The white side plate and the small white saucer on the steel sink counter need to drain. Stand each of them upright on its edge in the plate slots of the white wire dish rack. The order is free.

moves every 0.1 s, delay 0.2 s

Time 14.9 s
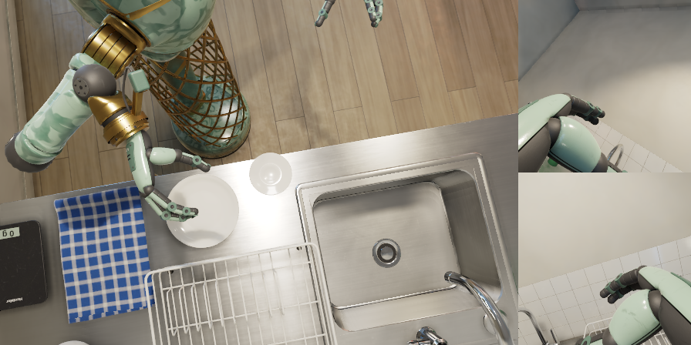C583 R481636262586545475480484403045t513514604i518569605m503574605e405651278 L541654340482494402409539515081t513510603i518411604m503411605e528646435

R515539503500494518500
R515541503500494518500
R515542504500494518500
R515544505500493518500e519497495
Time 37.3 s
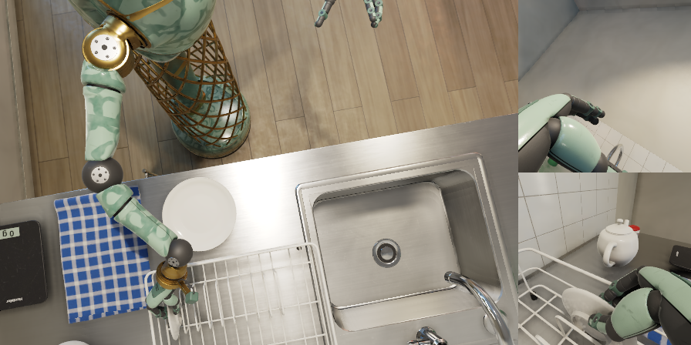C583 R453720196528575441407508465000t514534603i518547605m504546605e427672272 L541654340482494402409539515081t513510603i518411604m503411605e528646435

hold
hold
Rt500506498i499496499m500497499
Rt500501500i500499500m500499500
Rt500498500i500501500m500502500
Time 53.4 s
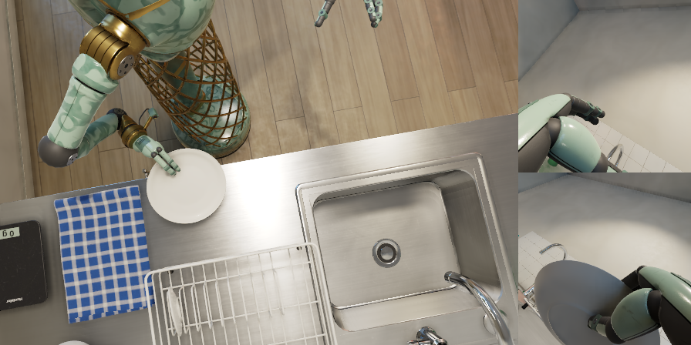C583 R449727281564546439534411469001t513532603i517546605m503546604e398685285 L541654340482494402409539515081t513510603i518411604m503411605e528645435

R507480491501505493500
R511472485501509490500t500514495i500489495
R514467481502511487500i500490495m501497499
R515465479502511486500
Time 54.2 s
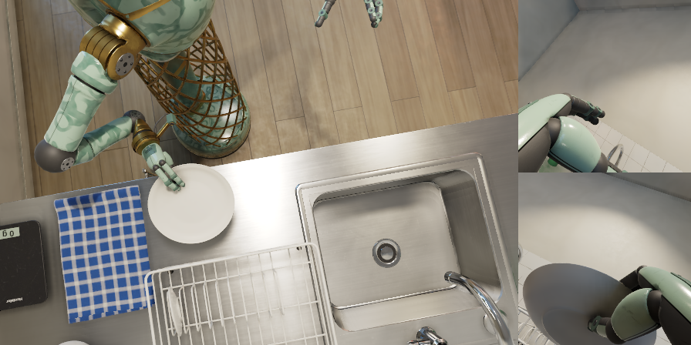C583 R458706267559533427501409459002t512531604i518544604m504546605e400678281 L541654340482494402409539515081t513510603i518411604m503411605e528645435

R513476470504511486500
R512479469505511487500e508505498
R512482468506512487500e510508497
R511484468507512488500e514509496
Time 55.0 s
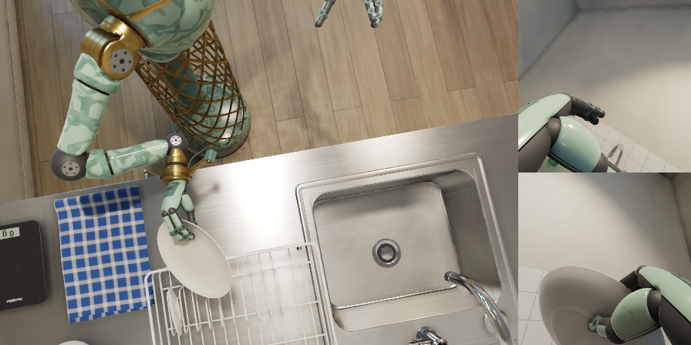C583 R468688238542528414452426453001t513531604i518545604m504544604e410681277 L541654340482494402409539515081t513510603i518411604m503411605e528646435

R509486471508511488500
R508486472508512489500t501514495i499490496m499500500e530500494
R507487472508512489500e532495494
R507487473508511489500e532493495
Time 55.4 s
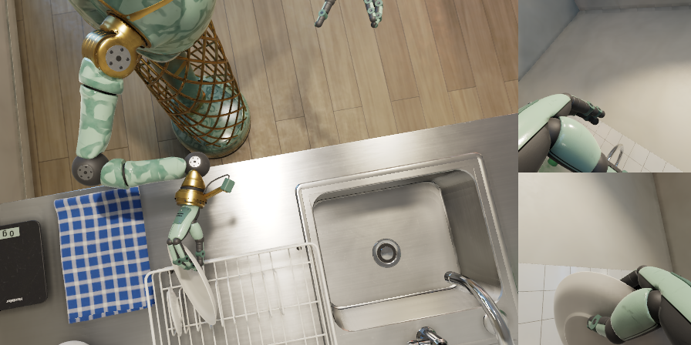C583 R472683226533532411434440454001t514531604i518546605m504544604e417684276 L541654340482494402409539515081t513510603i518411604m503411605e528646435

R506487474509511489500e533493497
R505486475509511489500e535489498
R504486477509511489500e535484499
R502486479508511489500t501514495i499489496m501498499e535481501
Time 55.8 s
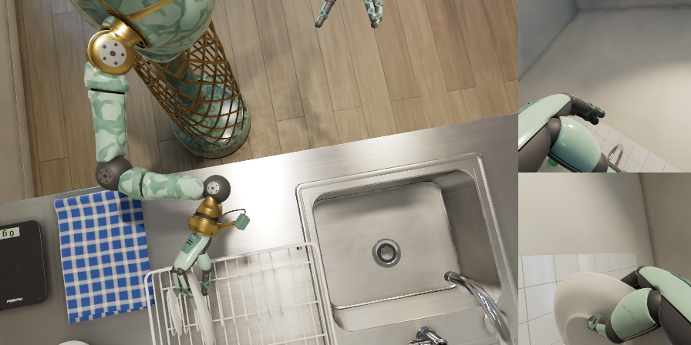C583 R475678212522541411416461461001t513532604i518546605m503544604e433679273 L541654340482494402409539515081t513510603i518411604m503411605e528645435

R500487481508511489500e535477503
R498487483509510488500
R497489486508509488500
R497502494504505493500
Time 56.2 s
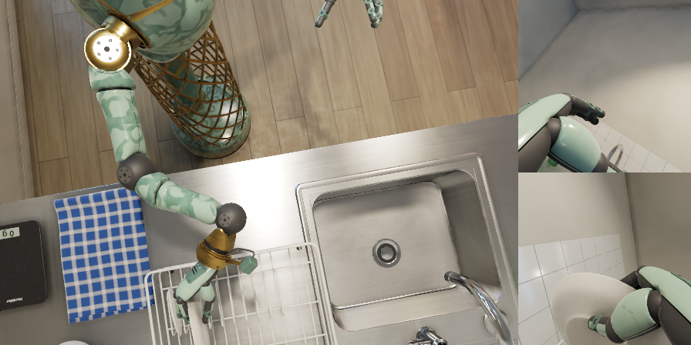C583 R476673202516548414407479471001t513532604i518545605m504545604e443672273 L541654340482494402409539515081t513510603i518411604m503411605e528646435

R497513501501501498500
R497512503
hold
hold
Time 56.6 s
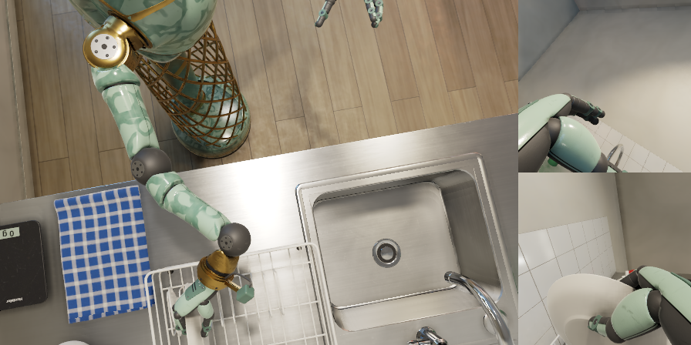C583 R475675198515554417403492477001t512532604i518545605m504545604e450668275 L541654340482494402409539515081t513510603i518411604m503411605e528646435

Rt503514495m500496499
hold
hold
hold
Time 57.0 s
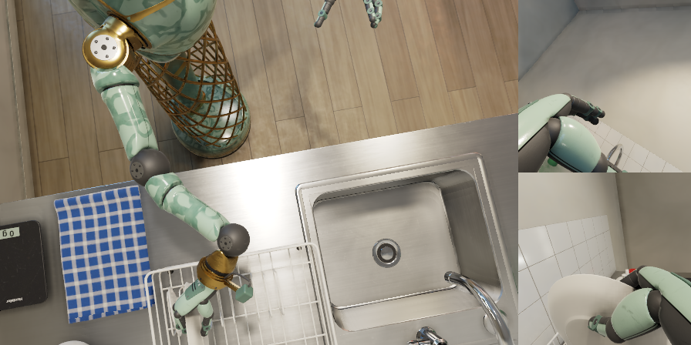C583 R475675198515554417403492477001t512532604i518545605m504545605e450668275 L541654340482494402409539515081t513510603i518411604m503411605e528646435

R498498506
R497498507
hold
hold
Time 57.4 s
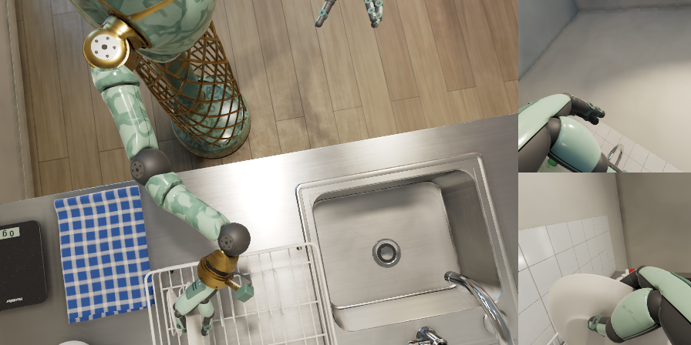C583 R475675198515554417403492477001t513532604i518545605m504545605e449669275 L541654340482494402409539515081t513510603i518411604m503411605e528646435

hold
R498503505499501500500
R496507506
R494509506500501501500t504514495m500496498
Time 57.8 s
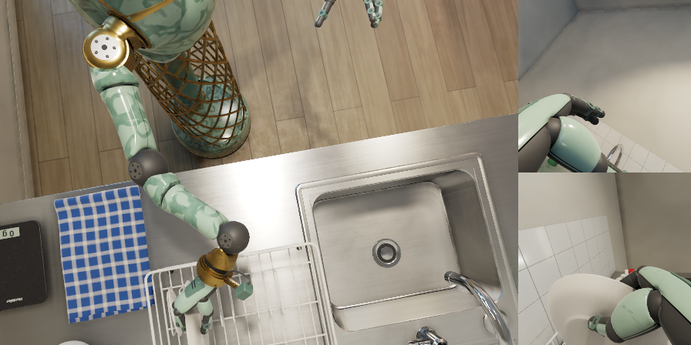C583 R475675199515554417403492477001t513532604i518545605m504545605e449669275 L541654340482494402409539515081t513510603i518411604m503411605e528646435

R494511506500502501500
R496516505
R498520504
R498521504
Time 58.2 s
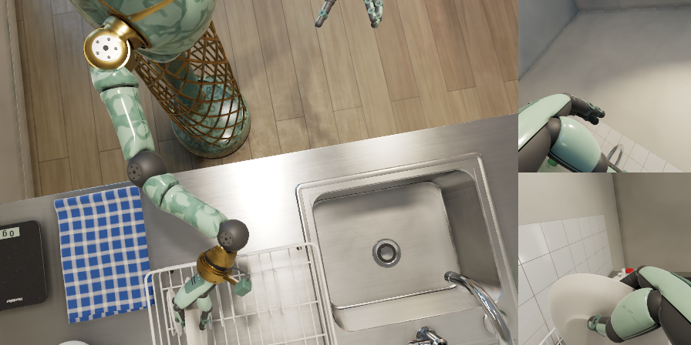C583 R473681200512553416402491480001t513532604i518545605m504545604e447672274 L541654340482494402409539515081t513510603i518411604m503411605e528646435

R497521503
R495520503
R493519503
R492518502
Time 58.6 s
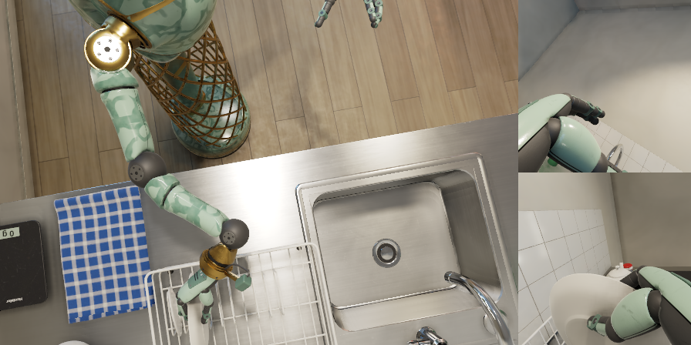C583 R473689200512553416402491480001t514532604i518545605m504545604e446676275 L541654340482494402409539515081t513510603i518411604m503411605e528646435

R493518502
R495517503
R497516503
R498512504
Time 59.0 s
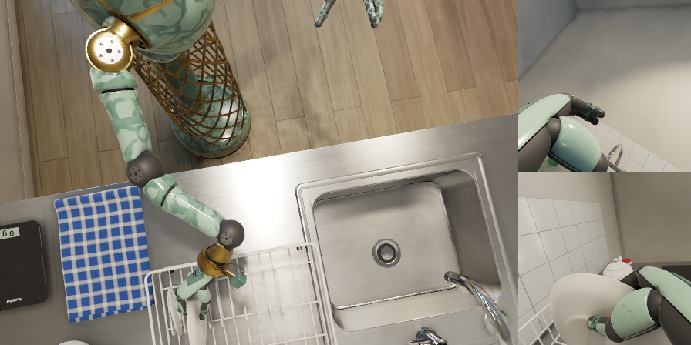C583 R470699199512553416402491480001t514532604i518545605m504545604e444680275 L541654340482494402409539515081t513510603i518411604m503411605e528646435

R498509504
R498507504
R497505504
hold
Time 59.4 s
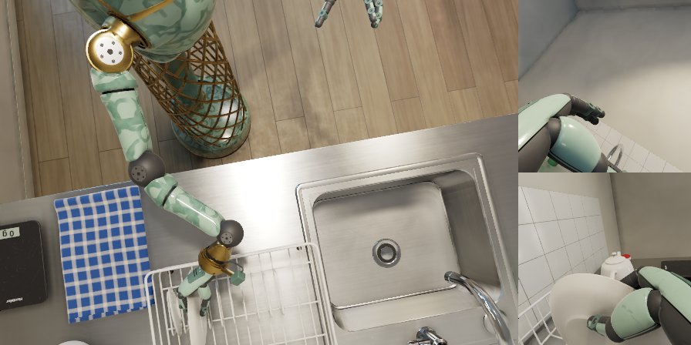C583 R470705199512553416402491480001t514532604i518545605m504545604e444682276 L541654340482494402409539515081t513510603i518411604m503411605e528646435

R498499504
hold
hold
R499500502t502511496i499492496m500498498
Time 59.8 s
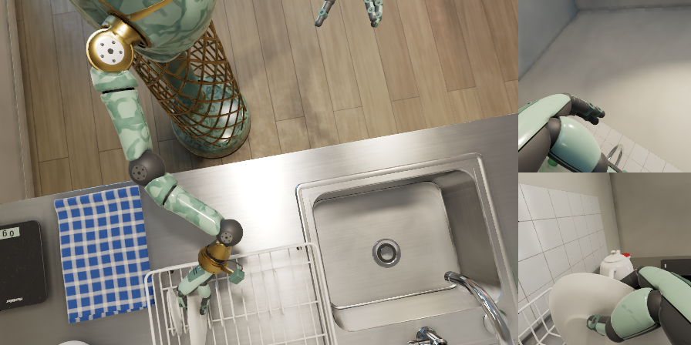C583 R470706200512553416402491480001t514532604i518545605m504545604e444682276 L541654340482494402409539515081t513510603i518411604m503411605e528646435

Rt500504499i500497499m500499500
Rt500499500i500501500m500501500
R498499502t500498500i500502500m500502500
R497499502t500500499i499500500m500501500
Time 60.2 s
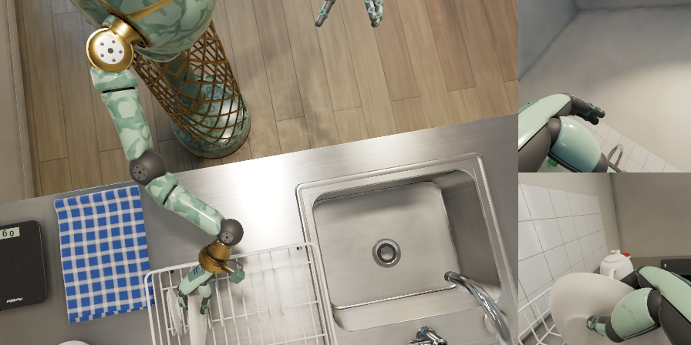C583 R470706200512553416402491480002t514531604i518546605m504545604e444682276 L541654340482494402409539515081t513510603i518411604m503411605e528646435

Rt500499500i500501500m500501500
R496499502t500496500i500504500m500504500
R496498502t500491500i500509500m500509500
R496497503t499494500i500506500m500505501
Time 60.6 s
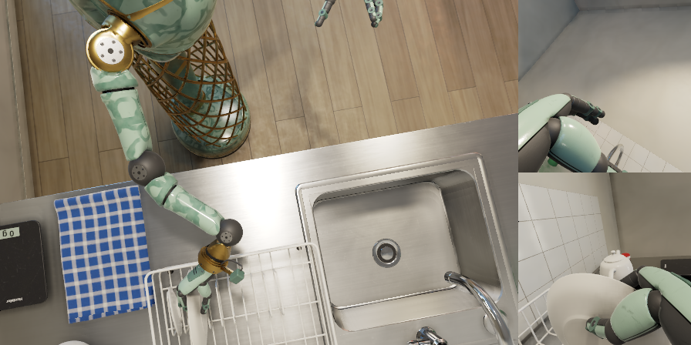C583 R469706200512553416402491480007t514528604i518548605m504547604e444682276 L541654340482494402409539515081t513510603i518411604m503411605e528646435

R496494504t499490500i500508500m500508501
R495490506t499495500
R495485508t499494500i500507500m500507500
R495482510t500499500i500504500
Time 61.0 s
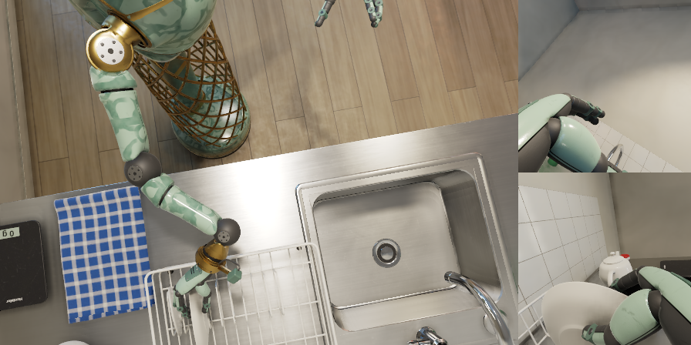C583 R468705200512553416402491480024t513519604i518556605m504555605e442682275 L541654340482494402409539515081t513510603i518411604m503411605e528646435

R496477512t500499500i500504500m500505500
R497473514m500503500
R497472515
R498473515t500497500i500503500m500503500
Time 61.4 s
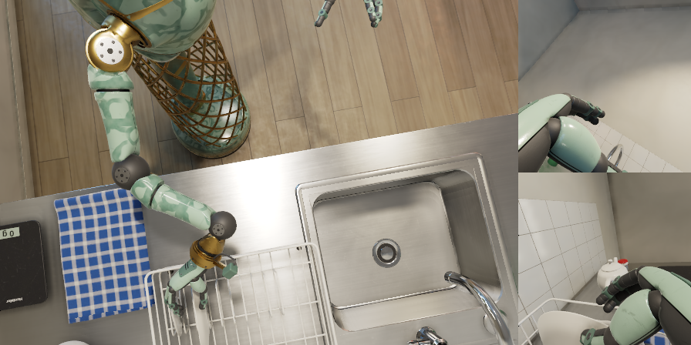C583 R467696204512553416402491480033t513516604i518561605m504562605e437680274 L541654340482494402409539515081t513510603i518411604m503411605e528646435

R498478514
R498483513t500498500
R497485513
R499484514499499500500e496487498
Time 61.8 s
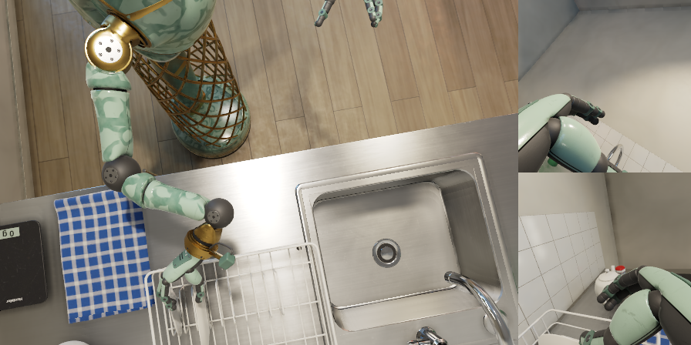C583 R466685210512553416402491480038t512514604i518564605m504565605e434676273 L541654340482494402409539515081t513510603i518411604m503411605e528646435

R501484514t500497500i500503500m500503500e496470496
R498485513500500500500e496459497 Le501498498
R494486512m500502500e497463500
R494489509501501500500e500475501
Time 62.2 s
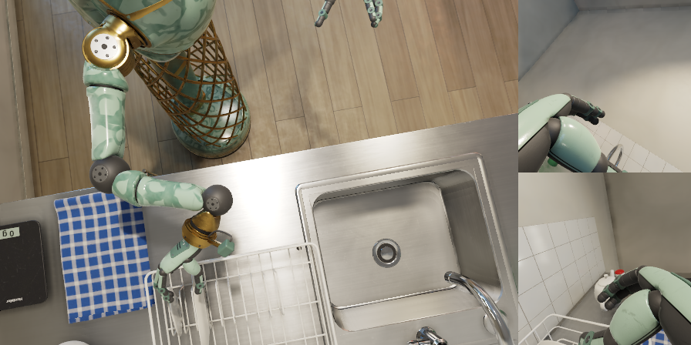C583 R466678216513553416403491479042t512512604i518567605m504567605e430664271 L541654340482494402409539515081t513510603i518411604m503411605e528645435

R497494505e503488501
Re503494501
hold
hold
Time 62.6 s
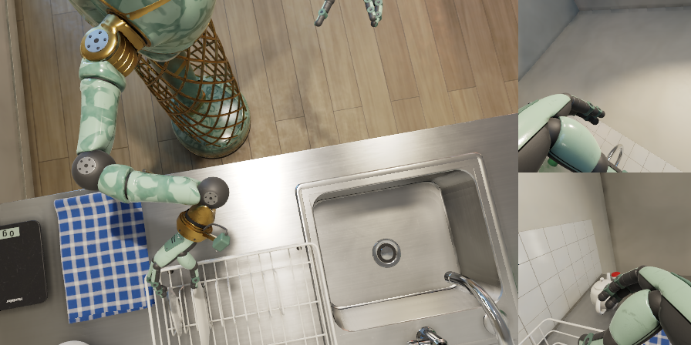C583 R465675218512553416403491480044t512511604i518567605m504568605e429657272 L541654341482494402409539515081t513510603i518411604m503411605e528645435

R499499502
hold
hold
hold
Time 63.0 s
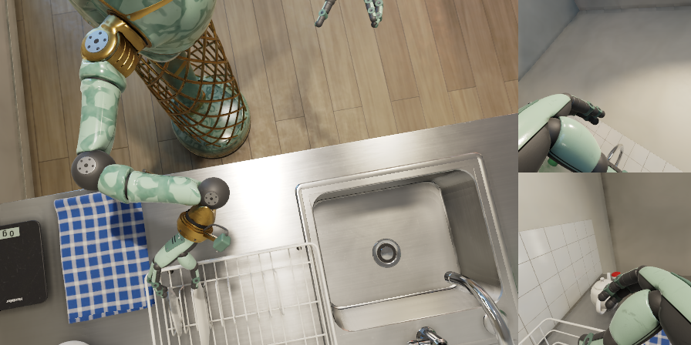C583 R465675218512553416403491480044t512511604i518567605m504568605e429657272 L541654340482494402409539515081t513510603i518411604m503411605e528645435

hold
hold
hold
hold
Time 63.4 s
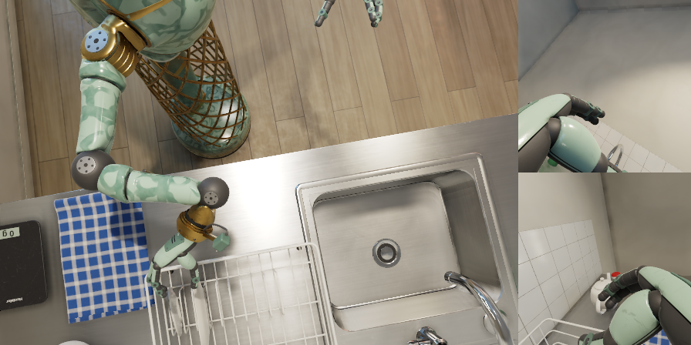C583 R465675218512553416403491480044t512511604i518567605m504568605e429657272 L541654340482494402409539515081t513510603i518411604m503411605e528645435

hold
hold
hold
hold
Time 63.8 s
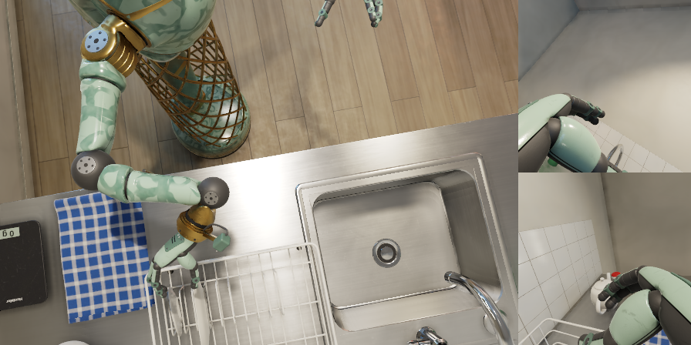C583 R465675218512553416403491480044t512511604i518567605m504568605e429657272 L541654340482494402409539515081t513510603i518411604m503411605e528645435

done
